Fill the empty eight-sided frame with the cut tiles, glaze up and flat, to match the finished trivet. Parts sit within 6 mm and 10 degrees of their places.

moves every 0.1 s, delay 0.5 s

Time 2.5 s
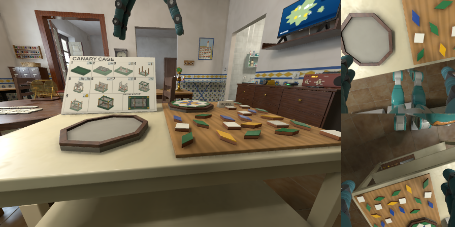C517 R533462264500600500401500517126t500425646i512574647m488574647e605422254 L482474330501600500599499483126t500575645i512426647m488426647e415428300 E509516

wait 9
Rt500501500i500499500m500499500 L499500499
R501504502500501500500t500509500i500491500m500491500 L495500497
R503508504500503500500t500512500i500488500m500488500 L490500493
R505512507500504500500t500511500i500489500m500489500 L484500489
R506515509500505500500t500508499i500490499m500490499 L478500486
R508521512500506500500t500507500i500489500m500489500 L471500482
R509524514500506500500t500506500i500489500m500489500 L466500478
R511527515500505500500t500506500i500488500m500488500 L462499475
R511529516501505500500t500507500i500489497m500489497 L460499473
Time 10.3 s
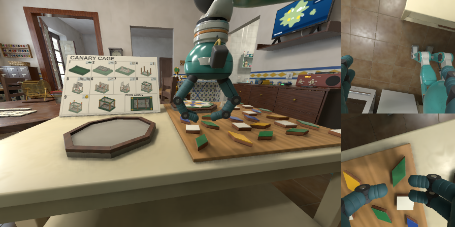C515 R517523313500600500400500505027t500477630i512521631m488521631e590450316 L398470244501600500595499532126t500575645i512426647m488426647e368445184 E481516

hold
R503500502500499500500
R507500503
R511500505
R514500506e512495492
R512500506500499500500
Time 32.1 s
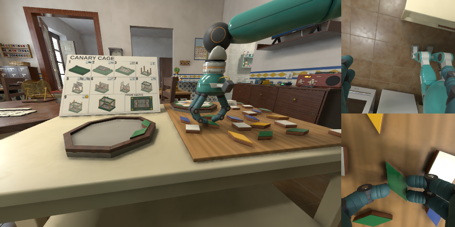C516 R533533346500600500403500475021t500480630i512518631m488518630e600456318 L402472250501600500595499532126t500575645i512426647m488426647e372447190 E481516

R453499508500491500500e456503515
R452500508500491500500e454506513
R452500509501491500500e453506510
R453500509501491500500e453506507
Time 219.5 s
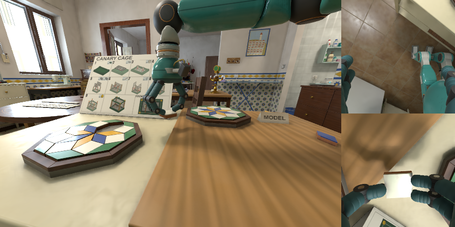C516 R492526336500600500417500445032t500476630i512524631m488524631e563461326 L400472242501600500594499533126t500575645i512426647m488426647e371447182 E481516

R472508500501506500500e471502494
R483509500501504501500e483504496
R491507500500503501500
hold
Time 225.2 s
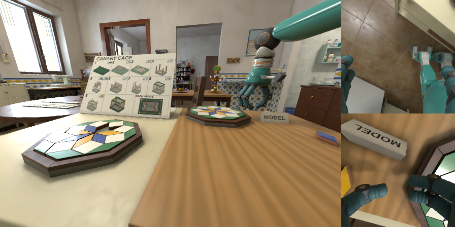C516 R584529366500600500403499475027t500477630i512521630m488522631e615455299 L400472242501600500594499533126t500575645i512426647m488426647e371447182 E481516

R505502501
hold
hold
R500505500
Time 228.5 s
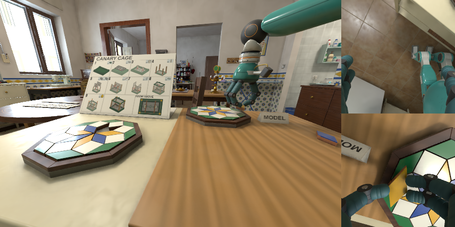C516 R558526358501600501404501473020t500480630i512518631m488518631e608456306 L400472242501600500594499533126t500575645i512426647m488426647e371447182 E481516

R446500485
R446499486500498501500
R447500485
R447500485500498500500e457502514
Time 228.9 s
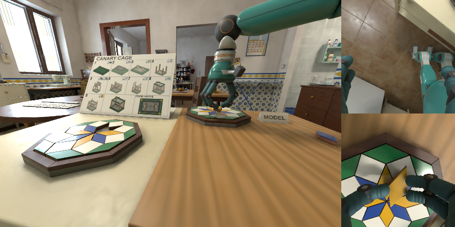C516 R537529353500600500404500472020t500480630i512518631m488518631e599460316 L401475246501600500595499533126t500575645i512426647m488426647e372449185 E481516

R446500485e453501512
R446500485500499500500e451502509
R447500485500498500500e450504506
R447499485e451502502
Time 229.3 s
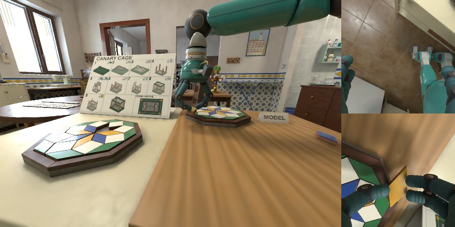C516 R512526345500600500405500468020t500480630i512518631m488518631e580461322 L400472242501600500594499533126t500575645i512426647m488426647e371447182 E481516

R447500485500498501500e450502499
R448500486
R453504486500499500500
R459504489500498500500
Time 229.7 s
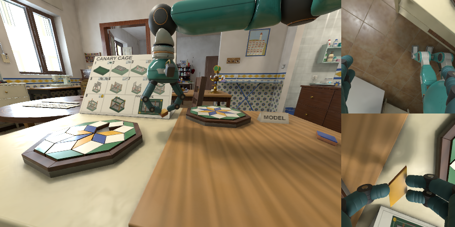C516 R489526338500600500406500467020t500480630i512518631m488518631e559462326 L400472242501600500594499533126t500575645i512426647m488426647e371447182 E481516

R467507491
R477509494500499501500
R486509496
R494506499
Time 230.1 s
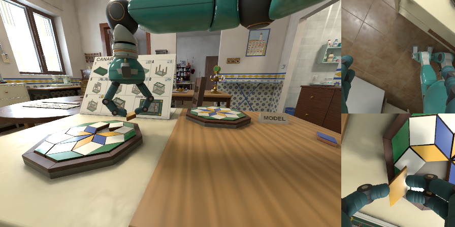C516 R468528332500600500406500466020t500480630i512518631m488518631e539465324 L400474245501600500595499531126t500575645i512426647m488426647e370448185 E481516

R499502500
hold
hold
R500502500
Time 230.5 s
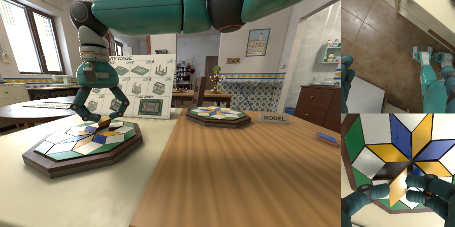C516 R455531329500600500407500464020t500480630i512518631m488518631e529467321 L400473245501600500595499531126t500575645i512426647m488426647e370448185 E481516

R500504500
R500506500
R500507500
R500506500
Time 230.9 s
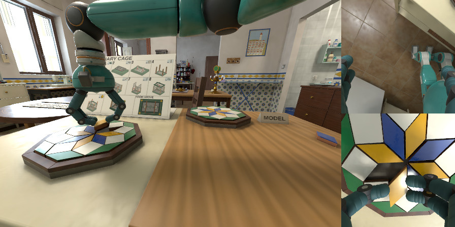C516 R454532329500600500407500464020t500480630i512518631m488518631e528468321 L400473245501600500595499531126t500575645i512426647m488426647e370448185 E481516

R500505501
hold
hold
hold
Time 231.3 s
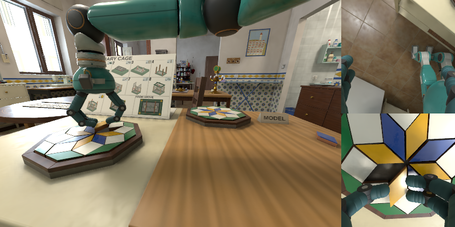C516 R454534329500600500407500464020t500480630i512518631m488518631e528469321 L400473245501600500595499531126t500575645i512426647m488426647e370448185 E481516

Rt500503499i500498499m500497499
Rt500500501i500499500m500499500
Rt500498500i500502500m500502500
Rt500497500i500503500m500503500
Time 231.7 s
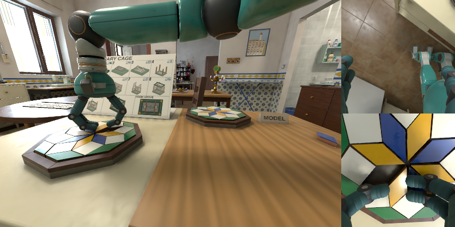C516 R454536329500600500407500464020t500480630i512518631m488518631e528470321 L400473245501600500595499531126t500575645i512426647m488426647e370448185 E481516

Ri500504500m500504500
hold
hold
hold
R500497500
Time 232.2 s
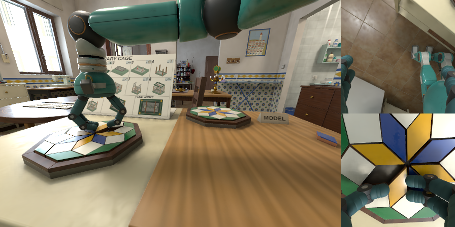C516 R454536329500600500407500464022t500479630i512518631m488518631e528470321 L400473245501600500595499531126t500575645i512426647m488426647e370448185 E481516

R500490500t500501500
R507488499t500500499e507489503
R519491498500501500500
R532495498500502500500
R541497497500504500500
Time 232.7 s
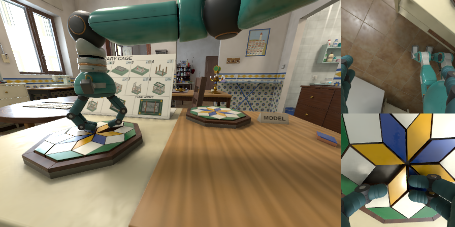C516 R454536329500600500407500464027t500477630i512521631m488521631e528470321 L400473245501600500595499531126t500575645i512426647m488426647e370448185 E481516

R547499496500504499500
R551500495500504499500
R554500495500504500500e553494502
R554500496500504500500e553493498
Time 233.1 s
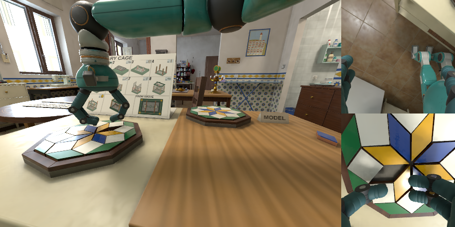C516 R458530327500600500407500463027t500477629i512521631m488521631e535465323 L400472242501600500594499533126t500575645i512426647m488426647e371447182 E481516

R554500496499504499500e553493494
R554501495499504499500
R553501495499504500500
R553501495500504500500
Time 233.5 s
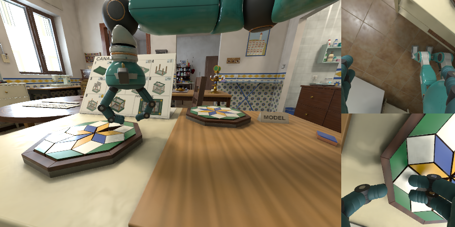C516 R479530325500600501405500469027t500477629i512521631m488521631e556463326 L400472242501600500594499533126t500575645i512426647m488426647e371447182 E481516

R554500496500504499500
R554500496500505499500
R553500495499505500500
R553500495499504500500
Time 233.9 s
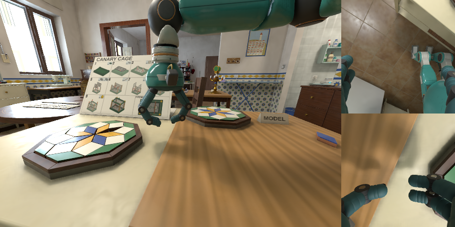C516 R504531324500600500403500477027t500477629i512521631m488521631e581462321 L400474245501600500595499531126t500575645i512426647m488426647e370448185 E481516

R553500496500504499500
R554501496500504499500
R554501495500504500500
R554500495500504500500
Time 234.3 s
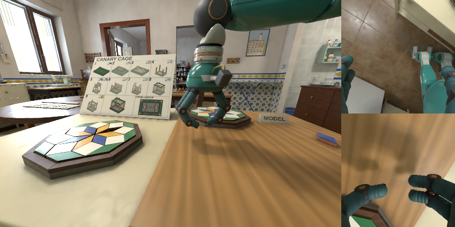C516 R527531322500600501401500483027t500477629i512521631m488521631e603459310 L400474245501600500595499531126t500575645i512426647m488426647e370448185 E481516

R553500495500504500500
R553500496500504500500e518484453
R553500496500504499500e515488455
R550500497500504500500
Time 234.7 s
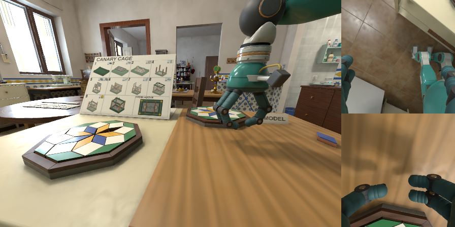C516 R550531320500600500401500489027t500477629i512521631m488521631e620453291 L400474245501600500595499531126t500575645i512426647m488426647e370448185 E481516

R545501497500504500500
R538503497500504499500
R529504497500504499500
R520504498500503500500
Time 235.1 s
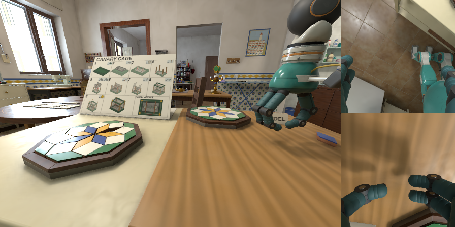C516 R574531317500600500400500495027t500477629i512521631m488521631e629446271 L400474245501600500595499531126t500575645i512426647m488426647e370448185 E481516

R512504499500502500500
hold
hold
hold
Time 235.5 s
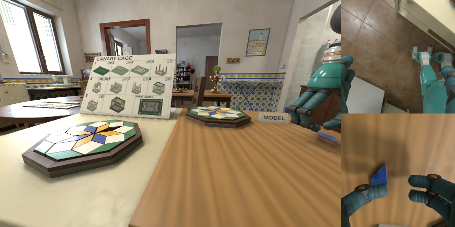C516 R592530317500600500400500501027t500477629i512521631m488521631e631440260 L400472246501600500595499531126t500575645i512426647m488426647e370447186 E481516

hold
hold
hold
hold
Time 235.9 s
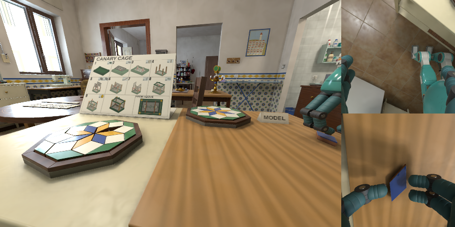C516 R596533315500600500400500504027t500477629i512521631m488521631e630441258 L400473245501600500595499531126t500575645i512426647m488426647e370448185 E481516

R499504501
R500509502500499500500
R500510501
R500508500
R500505500
hold
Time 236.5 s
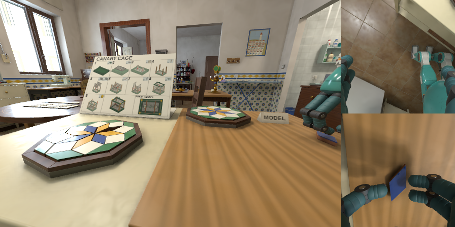C516 R596533315500600500400500504027t500477629i512521631m488521631e630441258 L400473245501600500595499531126t500575645i512426647m488426647e370448185 E481516

hold
Rt500504501i500496500m500495500
Rt500505501i500495500
Ri500495500m500495500
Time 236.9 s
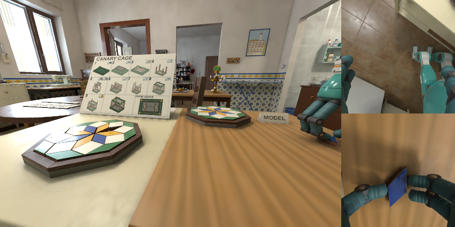C516 R596537316500600500400500503027t500477629i512521631m488521631e630441260 L400473245501600500595499531126t500575645i512426647m488426647e370448185 E481516

Rt500499500i500499500m500499500
Rt500501498i500499499m500498499
Rt500503497i500498498m500497498
R500500500t500503498
R500494500t500503499i500497499
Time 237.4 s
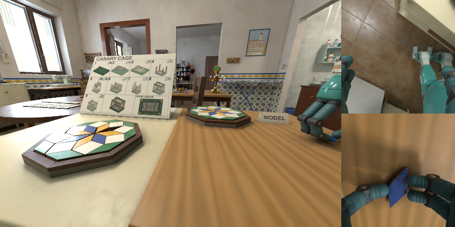C516 R596537316500600500400500503022t500480630i512519631m488518631e630441260 L400473245501600500595499531126t500575645i512426647m488426647e370448185 E481516

R498487500t500504499m500497499
R490484500500501500500t500504498m500496498
R479485501500502500500t500505498i500496499m500495498
R468489502500503500500
R459494503499504500500
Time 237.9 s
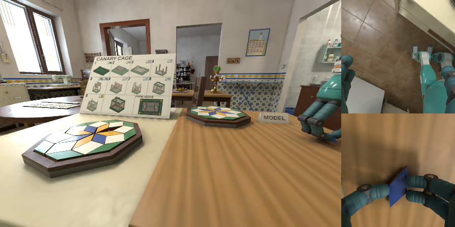C516 R596536316500600500400500503021t500480629i512518630m488518631e630441260 L400473245501600500595499531126t500575645i512426647m488426647e370448185 E481516

R453497503499504500500
R449499503500504500500
R448500504500504500500
R447500504500504501500
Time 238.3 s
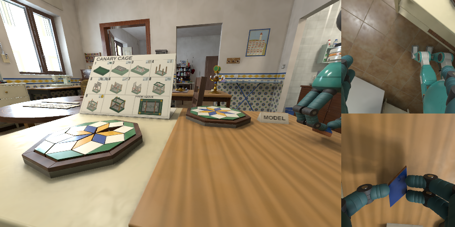C516 R588529317500600501400500505020t500480630i512517631m488517631e630440263 L400472246501600500595499531126t500575645i512426647m488426647e370447186 E481516

R447500503500504501500
R448500503500504500500e472515546
R448500504500504500500e466512545
R448499504500504500500
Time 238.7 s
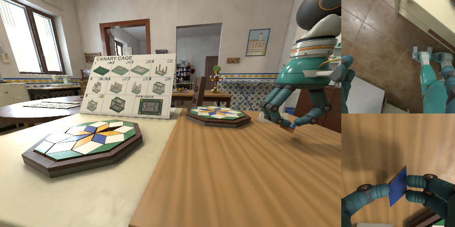C516 R569529318501600500401500511020t500480630i512517631m488517631e627445274 L400473245501600500595499531126t500575645i512426647m488426647e370448185 E481516

R448500503500504500500
R449500503500504501500
R448500503500504501500
R448500503500504500500e451508527
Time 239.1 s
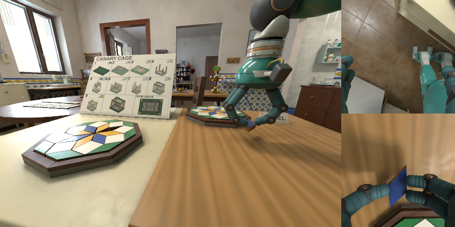C516 R544528321500600500401500517020t500480630i512517631m488517631e614453300 L400472246501600500595499531126t500575645i512426647m488426647e370447186 E481516

R448500504500504500500e448506523
R448499504500504501500e449506518
R449499503500504501500e449506514
R448499503500503501500e449504510
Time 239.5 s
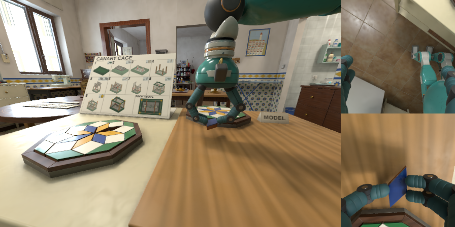C516 R520528321500600500402500521020t500480630i512517631m488517631e593459316 L400472242501600500594499533126t500575645i512426647m488426647e371447182 E481516

R448501503500503500500e449503506
R448499504501504501500t500506497
R451501503500504501500
R453502503500504501500
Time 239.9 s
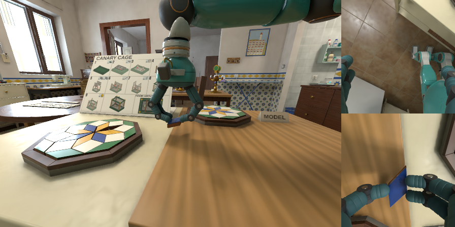C516 R497527323500600500404500527020t500480630i512517631m488517631e571461325 L400471242501600500594499533126t500575645i512426647m488426647e371447182 E481516

R460502503501504500500
R467503503501504500500
R477505502500503501500
R485505501500502501500
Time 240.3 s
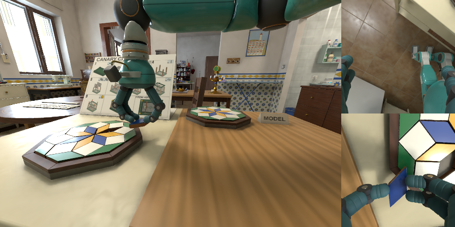C516 R476530325500600500406500534020t500480630i512517631m488517631e551465325 L400474245501600500595499531126t500575645i512426647m488426647e370448185 E481516

R493503500
R498501500
hold
hold
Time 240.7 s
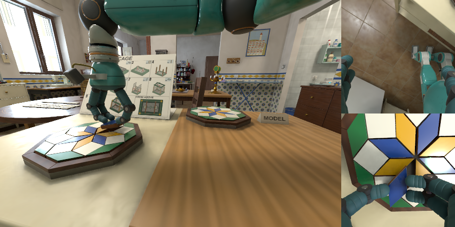C516 R462531326500600500408500539020t500480630i512517631m488517631e536467323 L400474245501600500595499531126t500575645i512426647m488426647e370448185 E481516

hold
hold
hold
R501500500
hold
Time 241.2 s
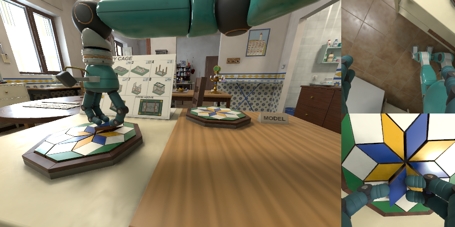C516 R460532326500600500408500540020t500480630i512517631m488517631e534468323 L400474245501600500595499531126t500575645i512426647m488426647e370448185 E481516

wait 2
R499502500500501500500
R499504501
R499507501500501500500
R500508500
R500507500
R500504500
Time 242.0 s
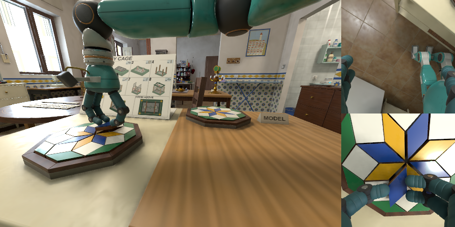C516 R460532326500600500408500540020t500480630i512517631m488517631e534468323 L400474245501600500595499531126t500575645i512426647m488426647e370448185 E481516

hold
hold
R500500500
hold
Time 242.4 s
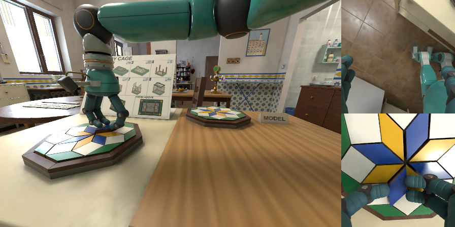C516 R460535326500600500409500541020t500480630i512517631m488517631e534469323 L400474245501600500595499531126t500575645i512426647m488426647e370448185 E481516

Rt500505498i500497499m500497499
Rt500502499i500499499m500499499
Rt500499500i500501500m500501500
Rt500497500i500502500m500502500
Rt500496500i500503500m500503500
Rt500498500i500503500m500503500
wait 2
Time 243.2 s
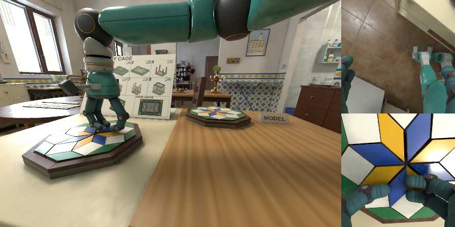C516 R460536326500600500409500541021t500480630i512518631m488518631e534470323 L400474245501600500595499531126t500575645i512426647m488426647e370448185 E481516

R500499500
R500493500
R500486499t500497500i500504500m500503500e499489500
R499480497t500489501i500512501m500512501
R498475494t500486507i500520512m500520512
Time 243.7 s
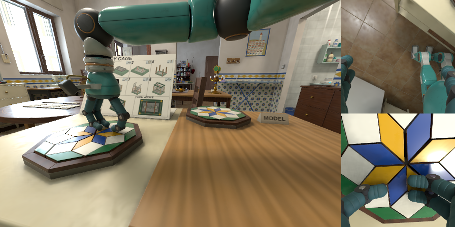C516 R460536326500600500409500541027t500477630i512521631m488521631e534470323 L400474245501600500595499531126t500575645i512426647m488426647e370448185 E481516

R496470489t500481515i500516514m500517514
R494466484t500485514i500510511
R491464478i500507506m500507506
R489464473
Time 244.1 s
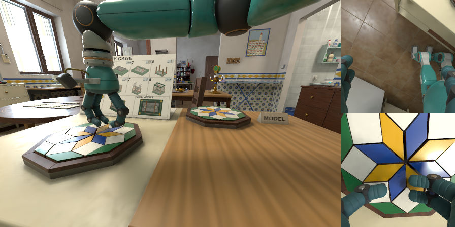C516 R460531326500600500409499541033t500474630i512525631m488524631e534466322 L400474245501600500595499531126t500575645i512426647m488426647e370448185 E481516

R489467471e485478492
R489470471
R490476474500500499500
R492481478
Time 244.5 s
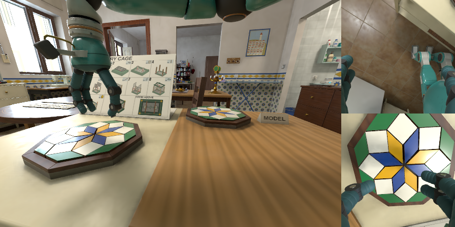C516 R457516319499600500409499542071t500454645i512542645m488542645e532459321 L400474245501600500595499531126t500575645i512426647m488426647e370448185 E481516

R494487483
R496491488
R497496494
hold
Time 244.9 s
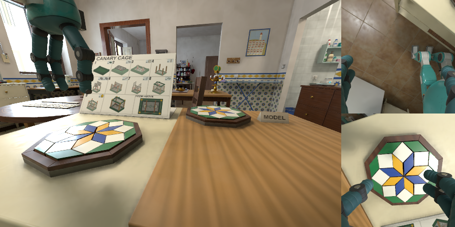C516 R451501306500600501408500540075t500454646i512546647m488546647e524449318 L400472242501600501594499533126t500575645i512426647m488426647e371447182 E481516

hold
hold
hold
hold
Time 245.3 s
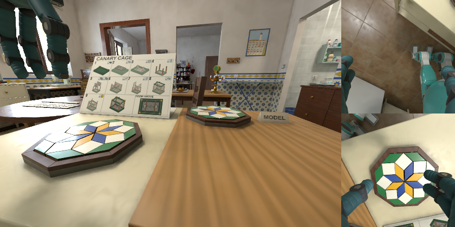C516 R449497300500600501408500540075t500454646i512546647m488546647e522447316 L400472242501600500594499533126t500575645i512426647m488426647e371447182 E481516

hold
hold
hold
hold
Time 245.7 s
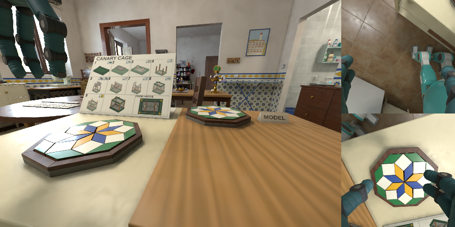C516 R449497300500600501408500540075t500454646i512546647m488546647e521447316 L400472242501600500594499533126t500575645i512426647m488426647e371447182 E481516

hold
hold
hold
hold
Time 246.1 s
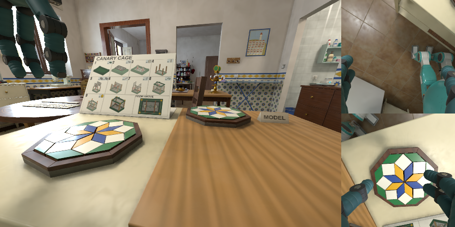C516 R449497300500600500408500540075t500454646i512546647m488546647e521447316 L400472242501600500594499533126t500575645i512426647m488426647e371447182 E481516

done
